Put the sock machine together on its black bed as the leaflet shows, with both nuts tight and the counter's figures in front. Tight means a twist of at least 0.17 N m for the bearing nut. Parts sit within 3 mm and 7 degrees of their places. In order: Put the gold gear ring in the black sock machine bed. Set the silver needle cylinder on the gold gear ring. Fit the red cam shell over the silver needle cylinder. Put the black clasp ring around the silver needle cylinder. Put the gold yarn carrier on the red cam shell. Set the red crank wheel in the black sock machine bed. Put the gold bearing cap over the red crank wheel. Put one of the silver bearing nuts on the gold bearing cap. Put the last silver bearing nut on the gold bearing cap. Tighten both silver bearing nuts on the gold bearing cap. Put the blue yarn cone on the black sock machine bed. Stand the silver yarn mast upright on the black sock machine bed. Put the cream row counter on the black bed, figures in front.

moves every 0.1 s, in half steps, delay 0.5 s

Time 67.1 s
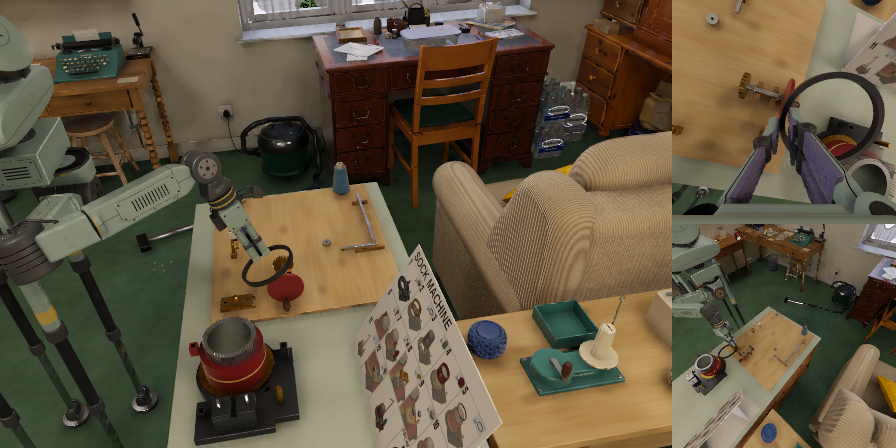C536 R445691484534594499541484410010e352647435

R477532424501518521500
R484552448500516518500
R492556475499510512500
R498548490499504507500
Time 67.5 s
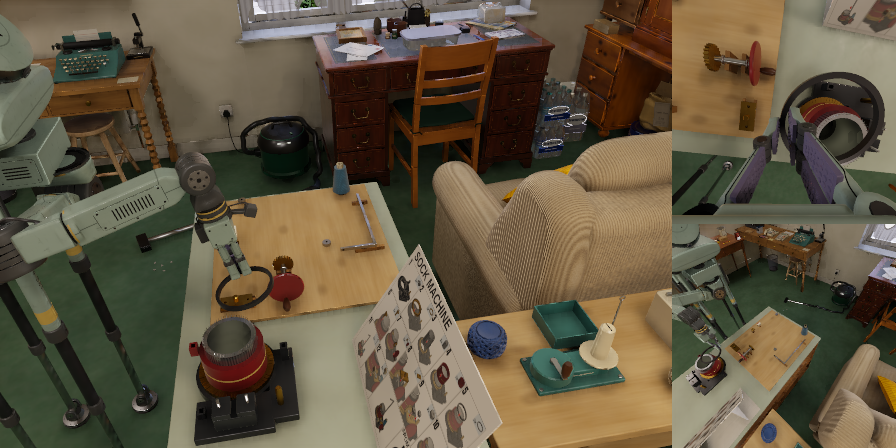C536 R438686460514599500527496404010e344645435

R499528498
R500510500
hold
hold
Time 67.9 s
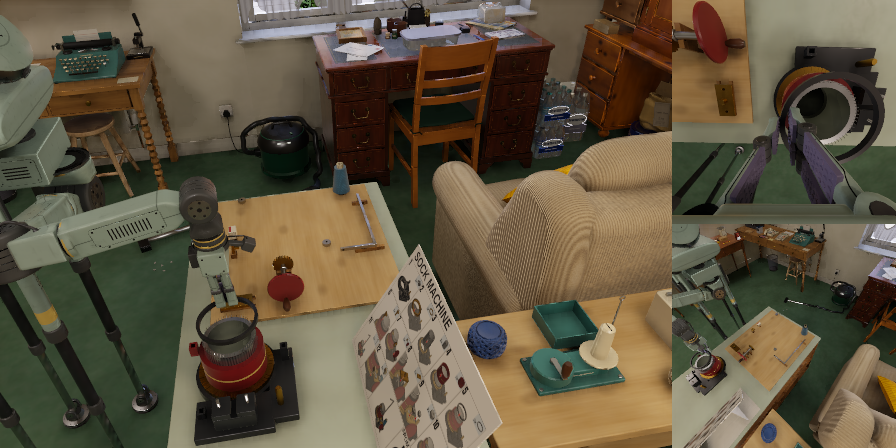C536 R434695448501600500516500401010e345647434

R501500502
R500502500
R500504500
R500506500
R500506500
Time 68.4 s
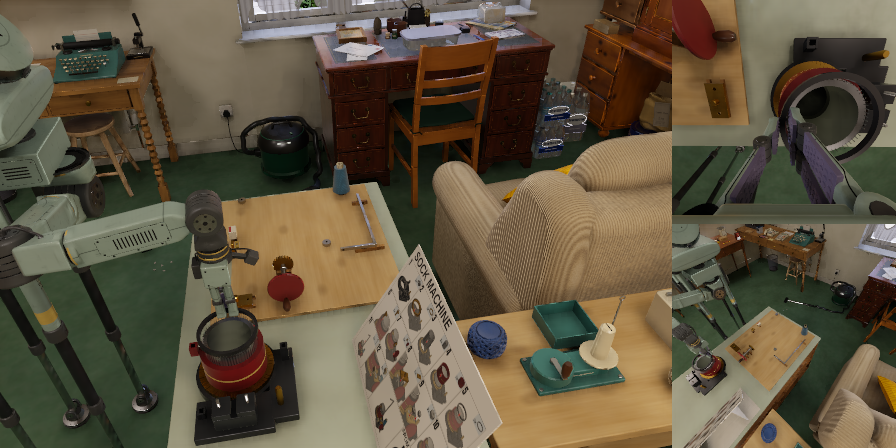C536 R434699448500600500516500401010e345648434

R500508500
hold
R500500500
hold
hold
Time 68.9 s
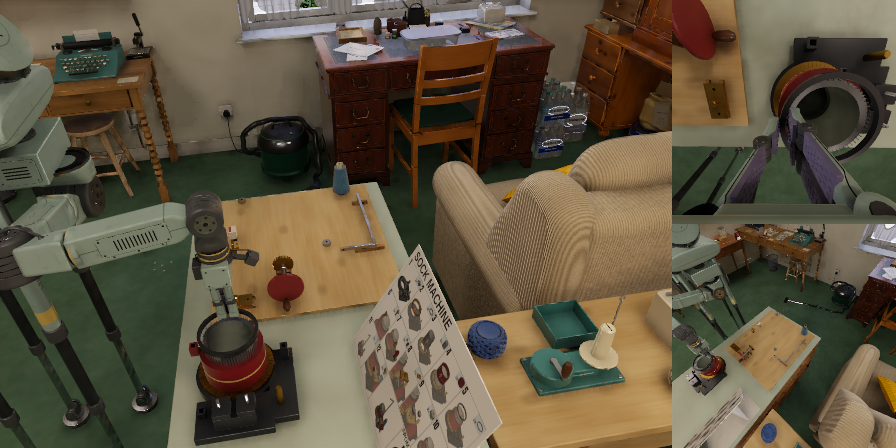C536 R434700448500600500516500401010e345649433

hold
hold
hold
R500500500500500500516
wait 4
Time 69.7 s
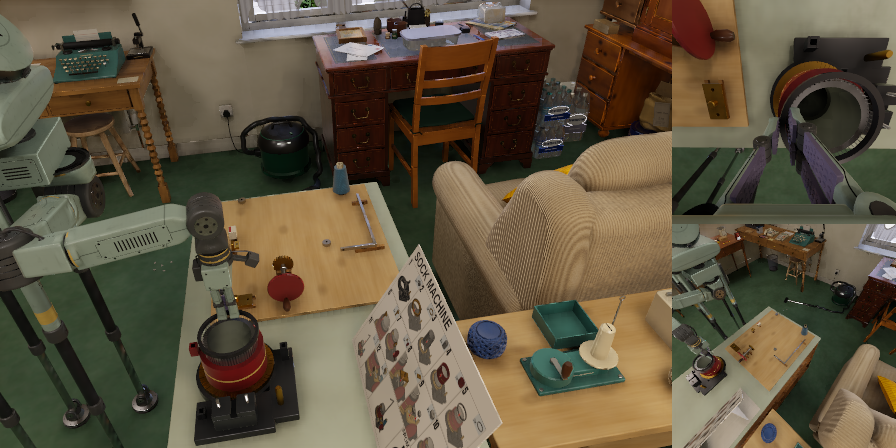C536 R434700448500600500516500401010e345649433

hold
hold
hold
R500486520499500498518
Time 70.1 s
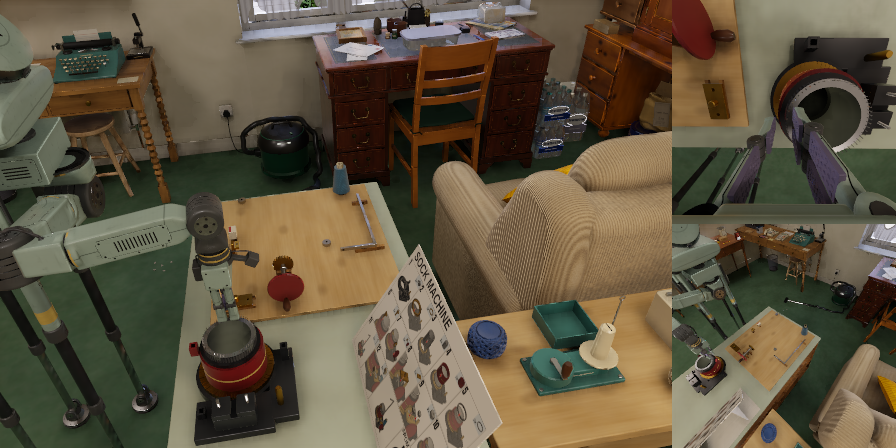C536 R434700448500600500516500401025e345649433

R502474541499500494500
R506476573501500488500
R504492593502500486500
R507500607504500485500
R506502615505500482500
R507502616505500482500
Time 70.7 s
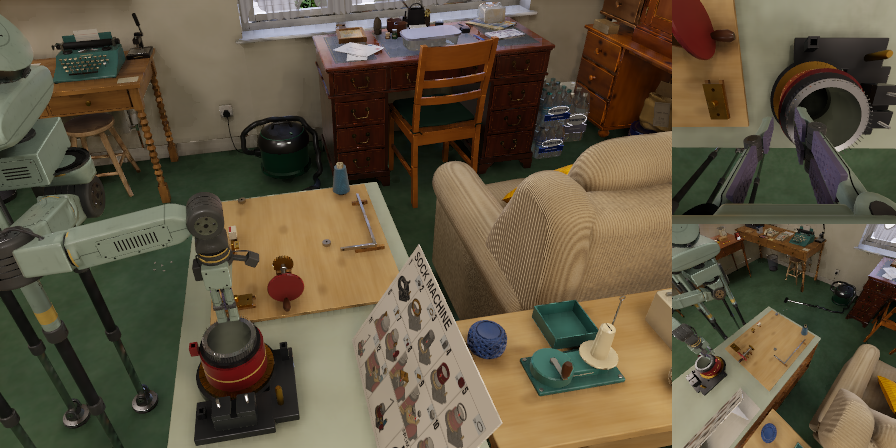C536 R434699451501600500516500401030e345648434

R507504616505500482500
R508506614505500482500
R508506616505498482500
R506506610503498483500
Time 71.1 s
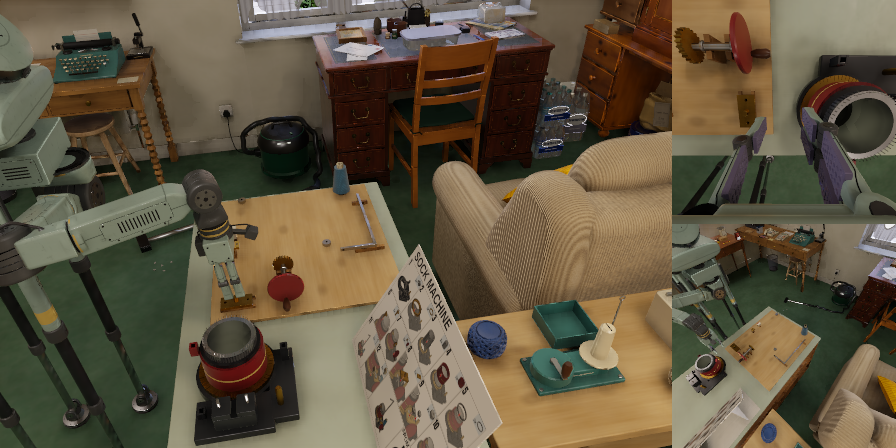C536 R435697470511599501516499401044e346647434

R505508599504500485500
R504514582503500488500
R503520563503500492500
R503514534502500495500
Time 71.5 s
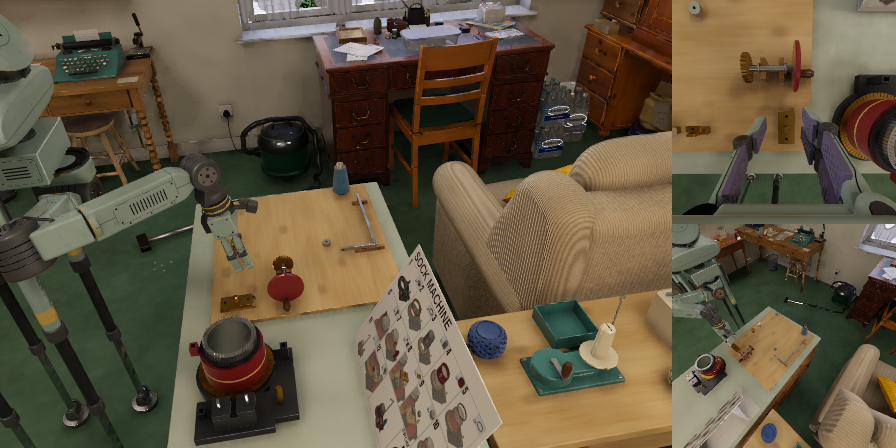C536 R437698494524597503516500401045e353645436

hold
R500500500
hold
hold
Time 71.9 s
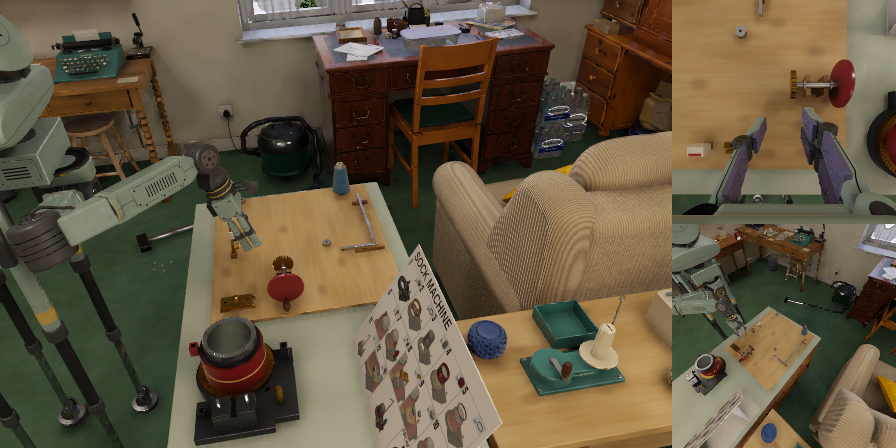C536 R438700514534594505516499401044e362643440

B496496500
B490488500
R499498498 B483479500
B476471500
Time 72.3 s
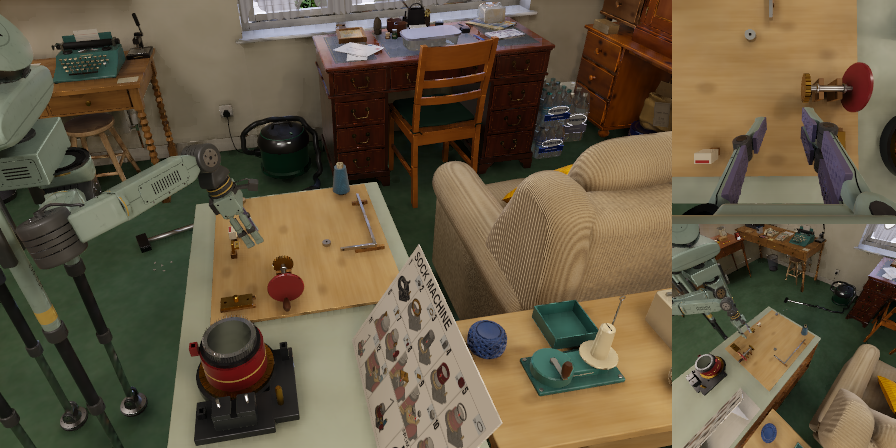C536 R438701517535594506516500401044e363643440

B471467500
B469463500
B468462499
B468462499
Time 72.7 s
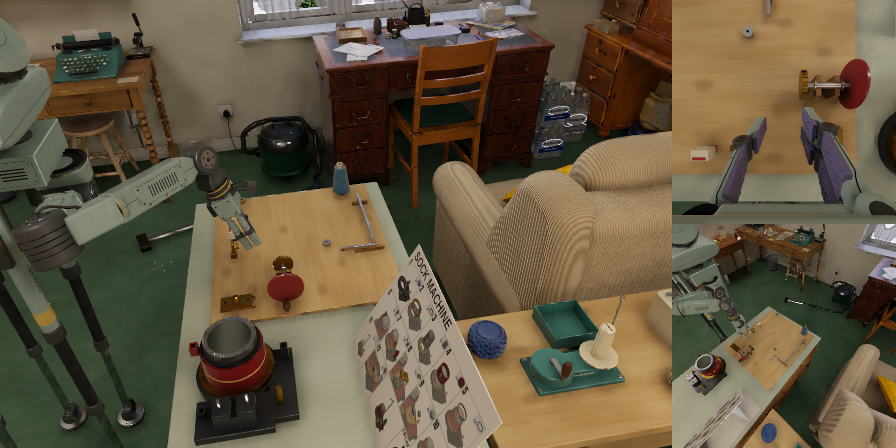C536 R435701512535594505516500401044e360643435

B469464500
B474470500
B479476500
B487484500
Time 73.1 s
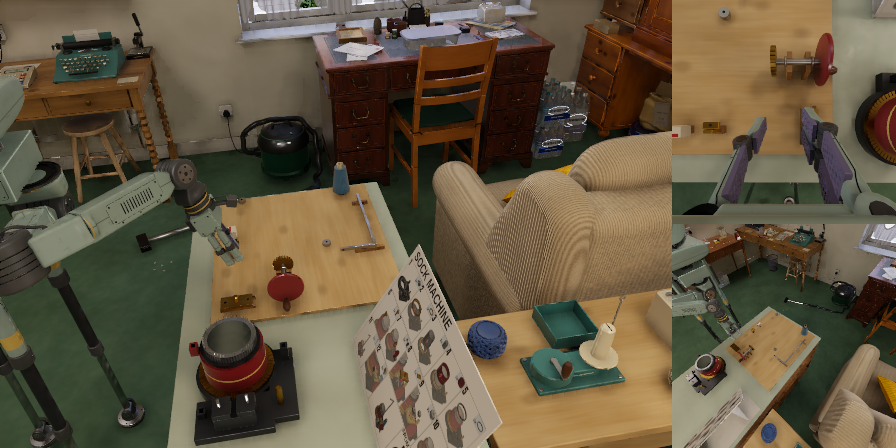C536 R425701495535594506516500401044e350643419

B494492500
hold
hold
hold
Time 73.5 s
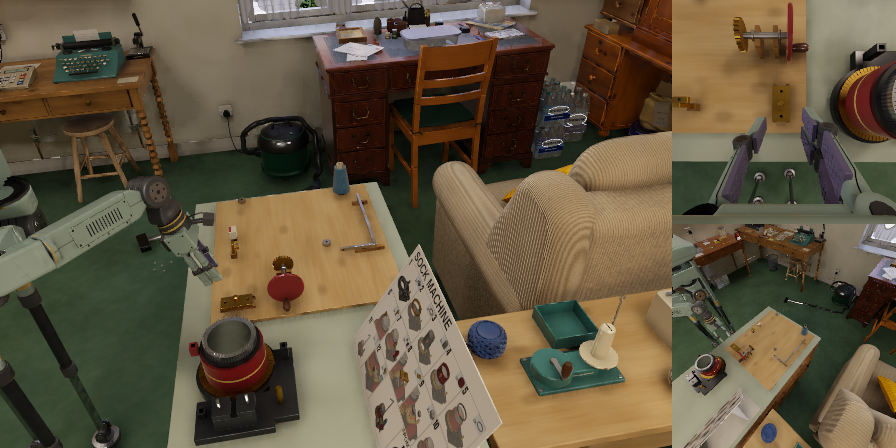C536 R416701479535593506516500401045e341643403

hold
hold
R502504528501500497500
R503506558503500492500
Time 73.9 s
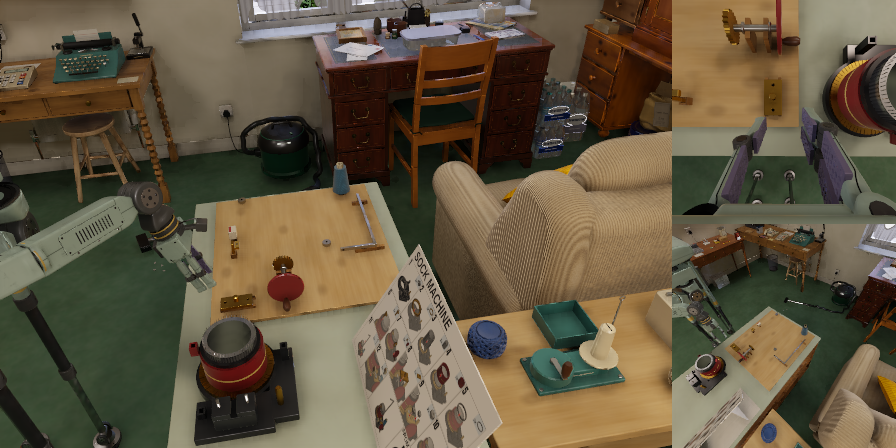C536 R415701477535593506516500401044e340643401

R505510584506498488500
R506512597508498485500
R505514608507500483500
R506514615507500481500
R506512615504500480500e590498572
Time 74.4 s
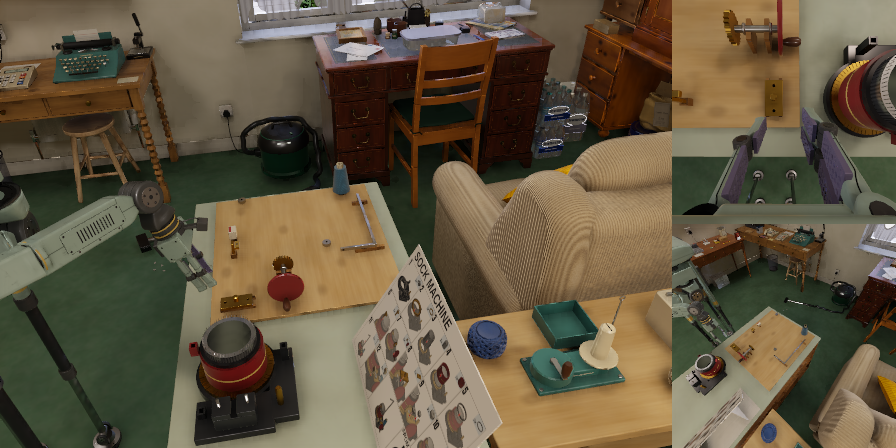C536 R416702481536593506516500401045e344642403

R506512610502500481500e598526580
R505516608499500483500e598530591
R505520599499502485500
R504524578498502487500
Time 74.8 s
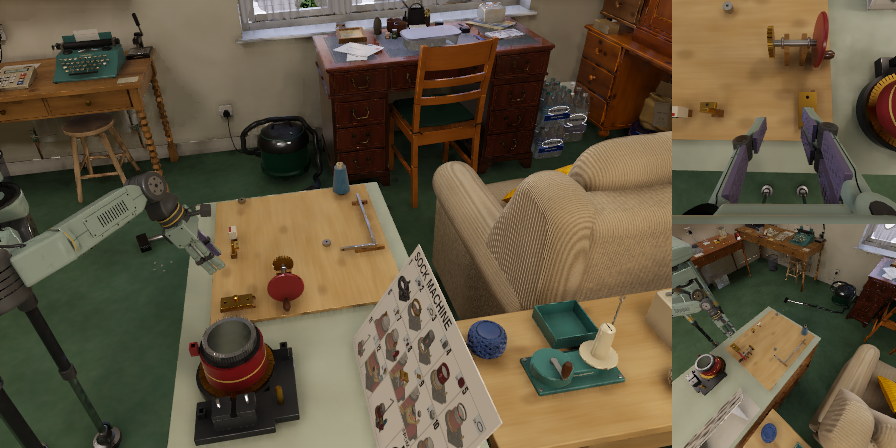C536 R417704499545589510517503401045e355641409

R503528552498500492500
R501520526
hold
R500500500
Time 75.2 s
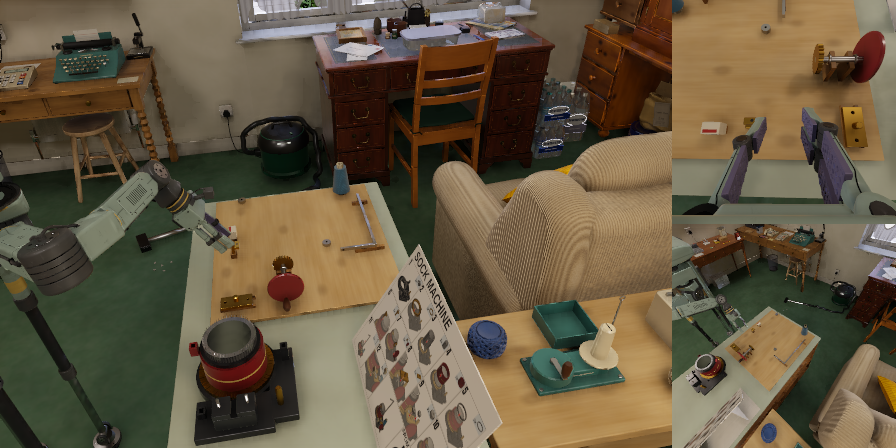C536 R418707525557582511517501401044e379644432

hold
hold
hold
R500524500
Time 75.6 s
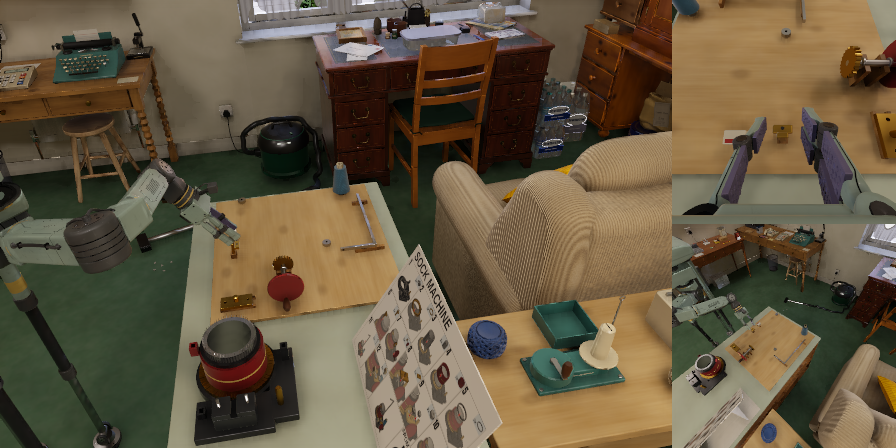C536 R418712535561579510516499401044e384646440

R500546500
R500554500
R500542500
R498524501
hold
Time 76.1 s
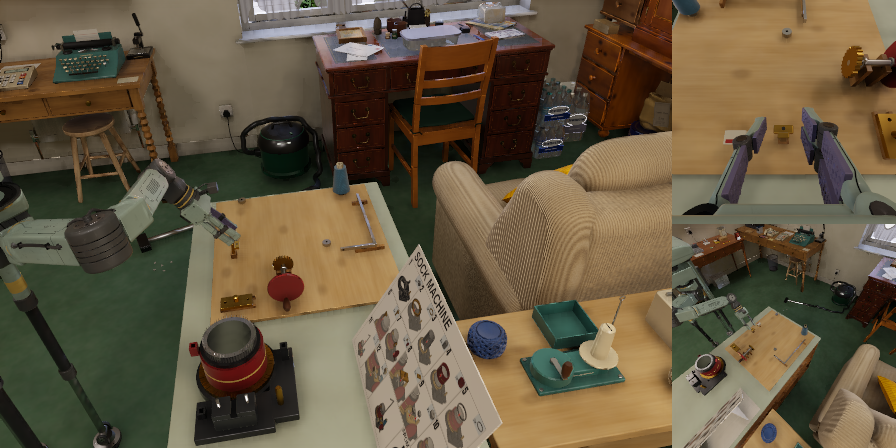C536 R418712535561579510516500401044e385647440

hold
hold
hold
R500500500500500500460
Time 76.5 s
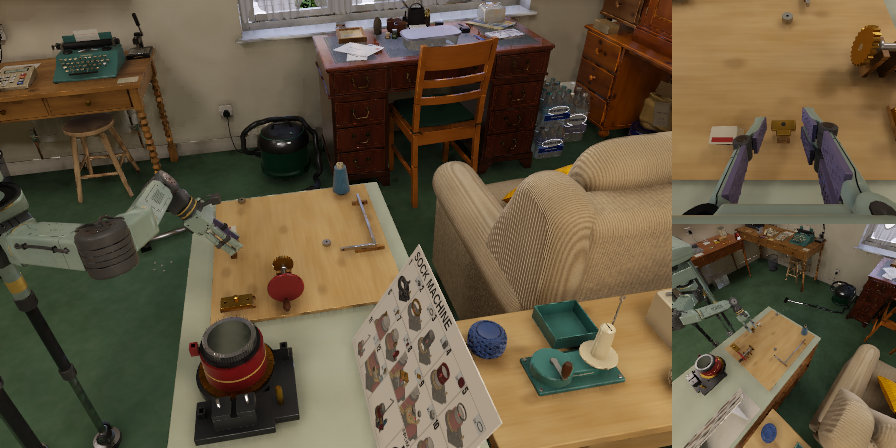C536 R418722535561579510517500401045e387652441

R500500500500500500460
R500500500500500500460
R500500500500500500461
hold
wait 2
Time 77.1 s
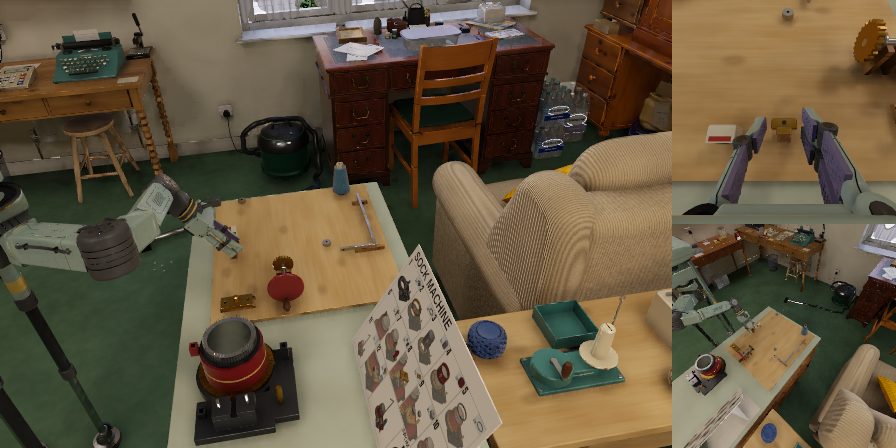C536 R418722535561579510517500401042e387652441

hold
R501478497
R500456491
R499448461
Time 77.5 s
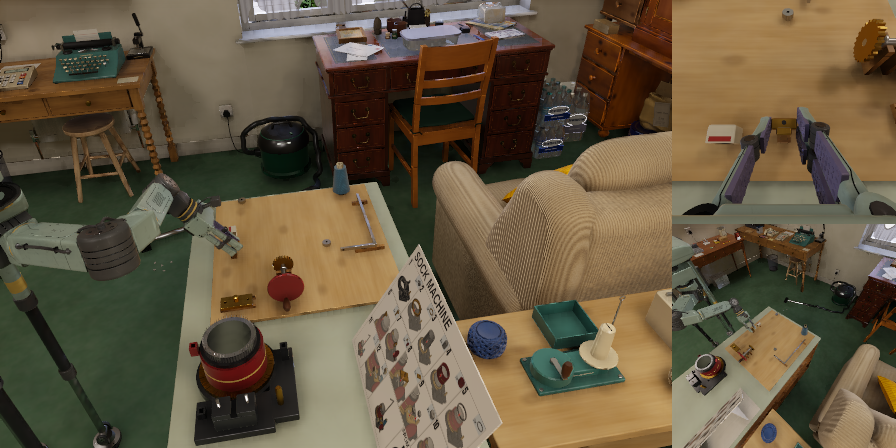C536 R418722535561579510517500401031e387652441

R500456425
R500466402502500499500e422476402
R500470394
R499472390
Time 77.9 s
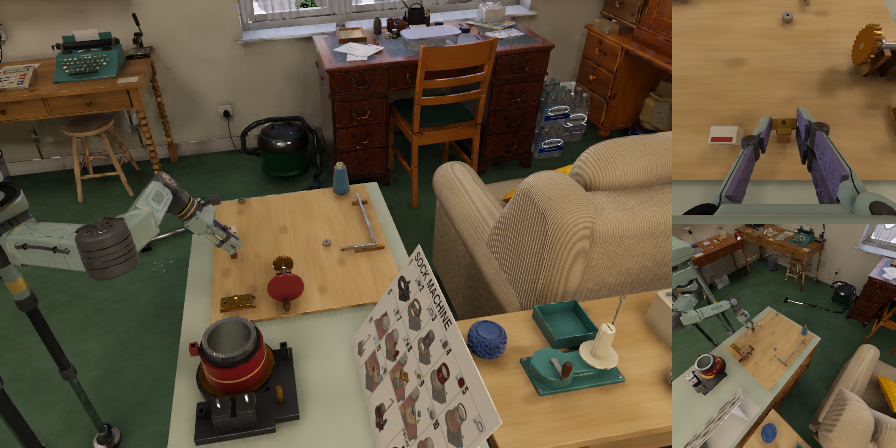C536 R418718534561579510517500401031e385650440

R499474390
R499476390
R500476387499502498500e377500428
R500476392e380500442
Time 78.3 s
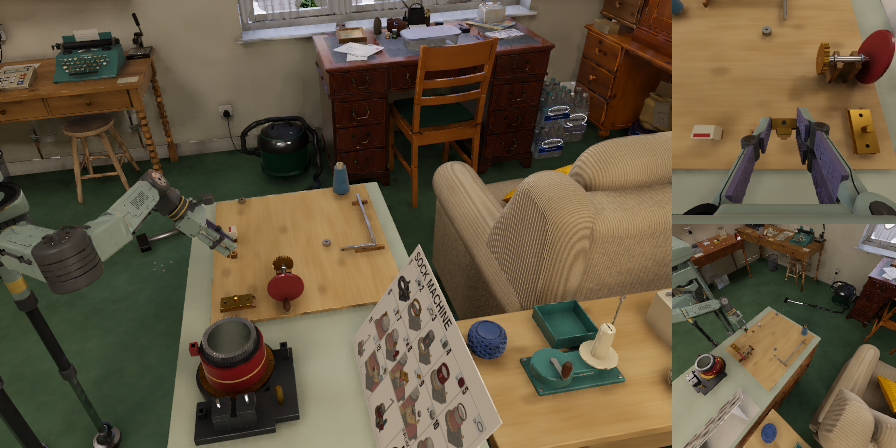C536 R418710515561579511517500401031e370645421

R501474391e379506451
R500474387e379512460
R500474387e386518470
R501474391501500497500e394516482
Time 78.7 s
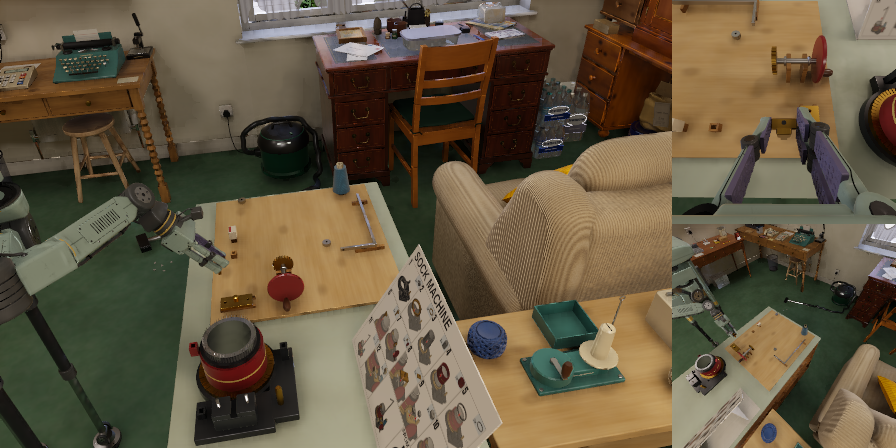C536 R418705492561578510516500401031e346645403

R500476389
R500476389
R499476390500502500500
R499482401
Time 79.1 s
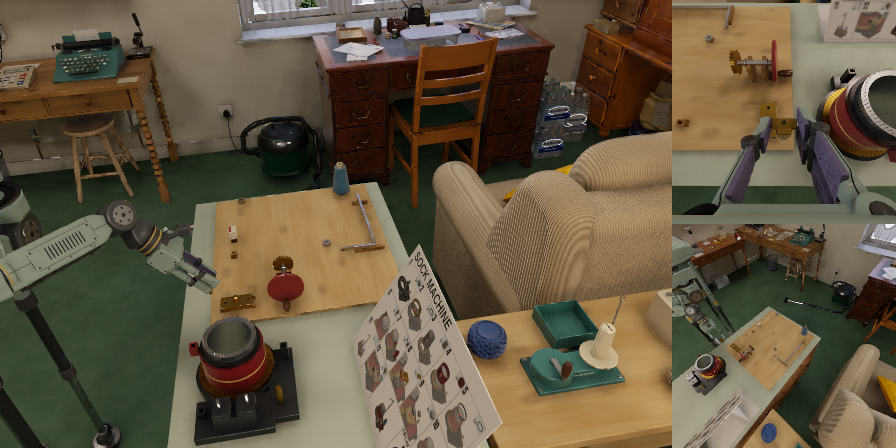C536 R418700472562578510516500401031e326646396

R499490414
R501506437
R500520462
R501518484
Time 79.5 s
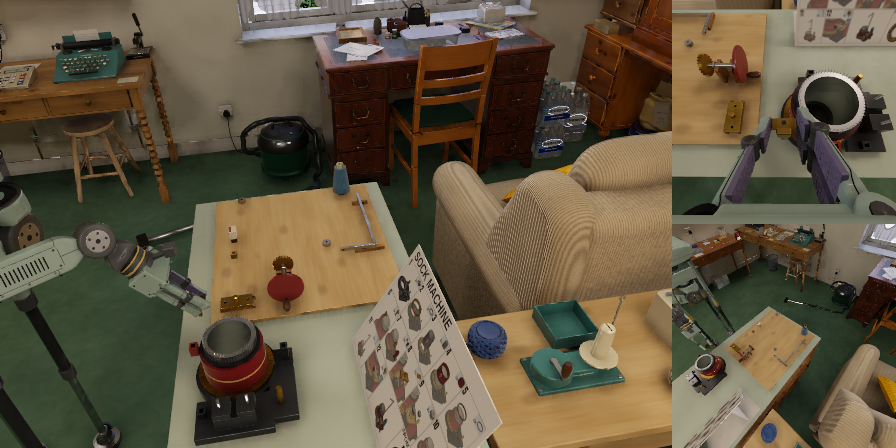C536 R418694445563577510516501401031e302652393

hold
hold
hold
hold
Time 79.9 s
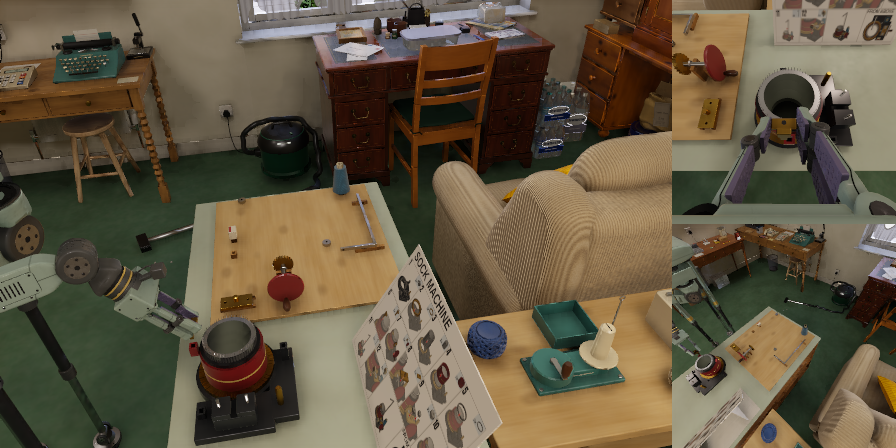C536 R418694432563577510516501401031e296655392

hold
R498498501
hold
R500498500
hold
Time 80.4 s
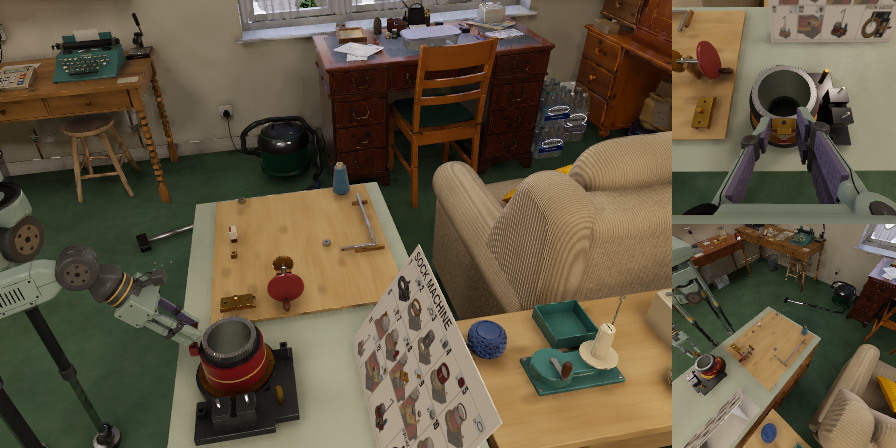C536 R418696431563577510515500401031e295657392

hold
R500500500499500498500
R500502500500500496500
R499502498500500496500
R499506498500500496500
R500508500
R500510500
R500510500
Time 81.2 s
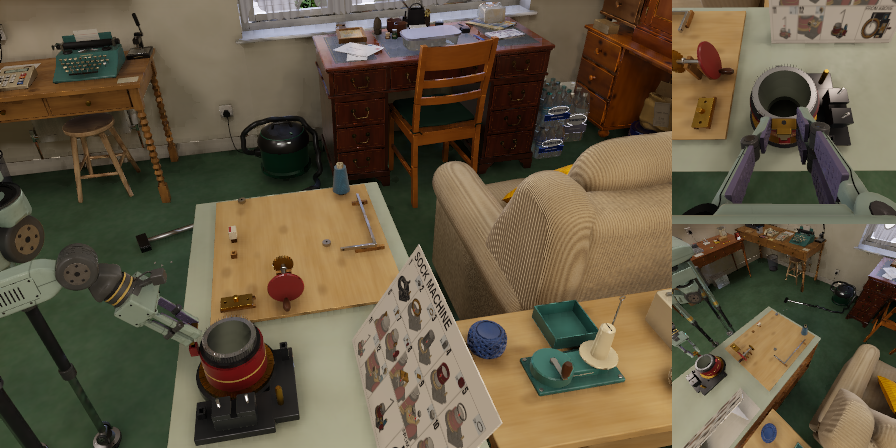C536 R418696431563577510515500401031e295657392

R498512501
R500500500
hold
hold
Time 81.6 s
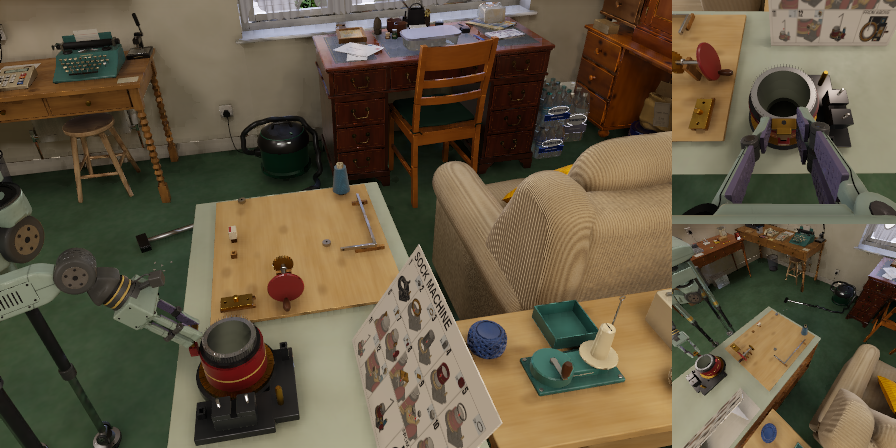C536 R418697431565575510515500401031e294659392

hold
hold
hold
hold
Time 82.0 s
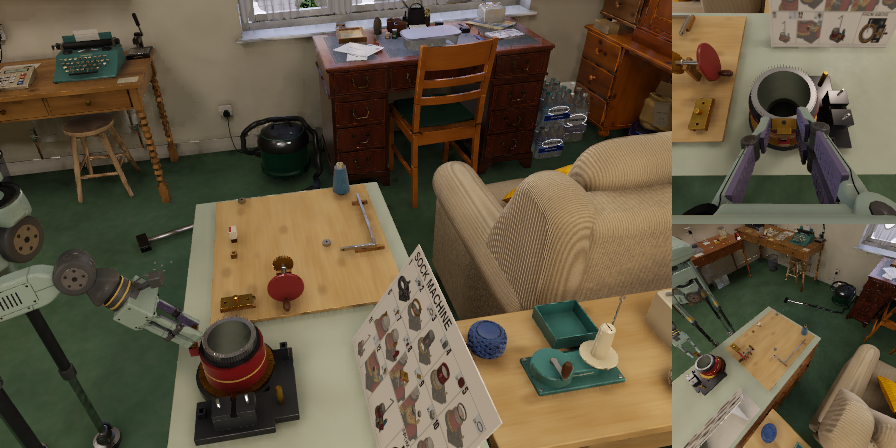C536 R418697431565575510515500401031e294659392

R498502501
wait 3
R499500498
hold
hold
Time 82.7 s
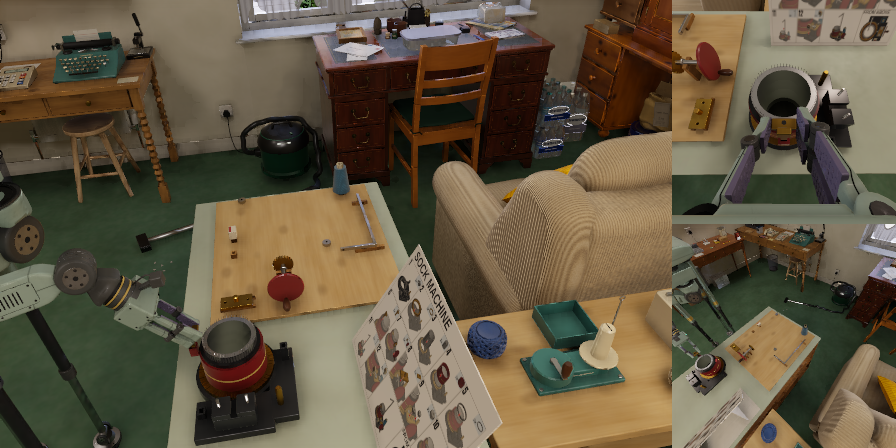C536 R418697431565575510515500401031e294659392

R500502500
R500506500
R500510500
R500510500
R500508500
R500508500
R500510500
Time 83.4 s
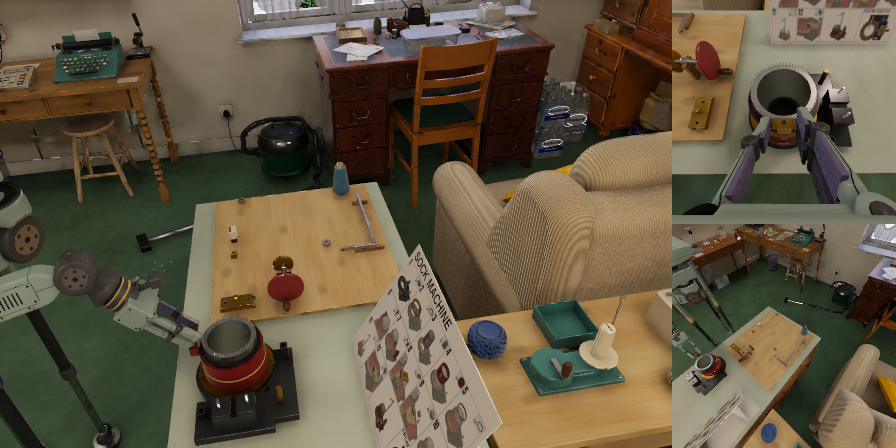C536 R417698431565575510515500401031e294659392

R500510500
R500508500
R500508500
R500508500
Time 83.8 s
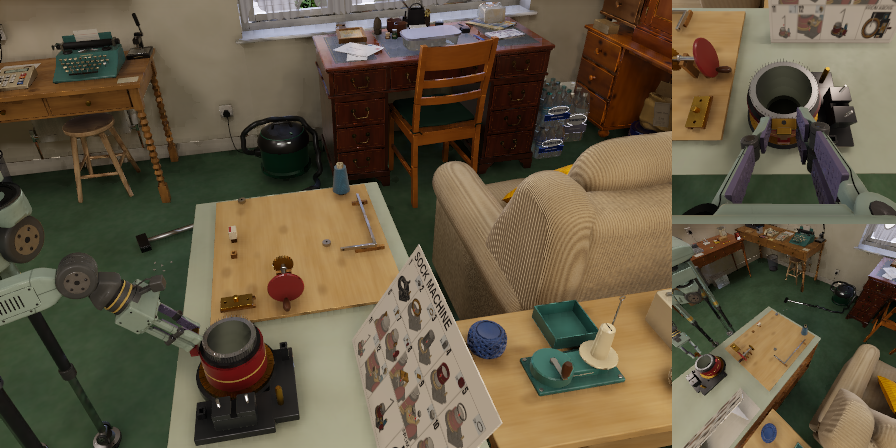C536 R417700431565575510515500401031e294660392

hold
hold
R500502500500500500515
R500502500500500500508
